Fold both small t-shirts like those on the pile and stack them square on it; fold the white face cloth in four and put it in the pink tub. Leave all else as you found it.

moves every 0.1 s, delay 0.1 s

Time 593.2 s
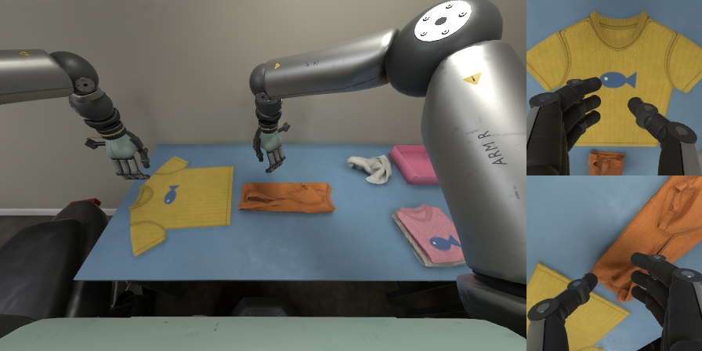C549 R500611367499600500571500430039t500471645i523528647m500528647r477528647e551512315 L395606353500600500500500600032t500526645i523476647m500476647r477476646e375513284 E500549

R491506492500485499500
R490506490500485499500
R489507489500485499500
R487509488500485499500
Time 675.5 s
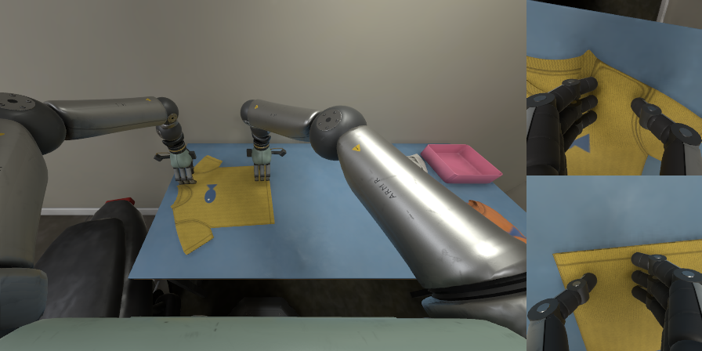C549 R495640379500600497506497400041t500470645i523528647m500529647r477528647e532545319 L419641375500600497493503600039t500529645i523472646m500472646r477472646e399537312 E500549

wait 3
R502500498
R502501498 L501500499
R501502497 L501502499
R501503497 L501503498
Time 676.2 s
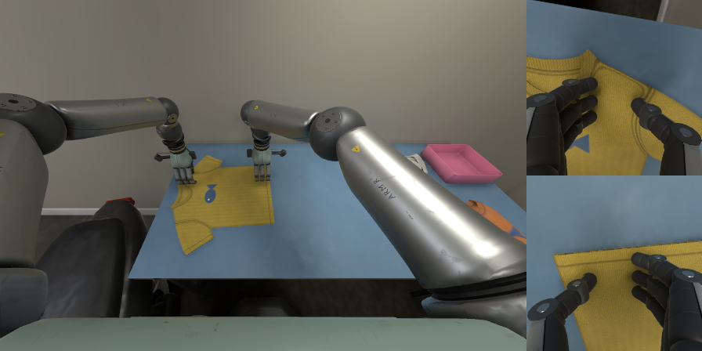C549 R495640380500600497506497400041t500470645i523528647m500529647r477528647e532546319 L419641376500600497493503600039t500529645i523472646m500472646r477472646e399537312 E500549

R501503498 L500502498
R502502498 L500502499
R502502497 L501502499
L501503498
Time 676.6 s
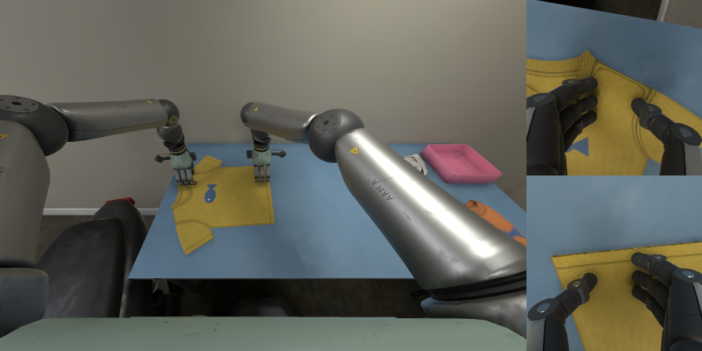C549 R495642380500600497506497400040t500470645i523528647m500529647r477528647e532547319 L419643376500600497493503600039t500529645i523472646m500472646r477472646e399538312 E500549

hold
R501502498 Lt500501501
hold
hold
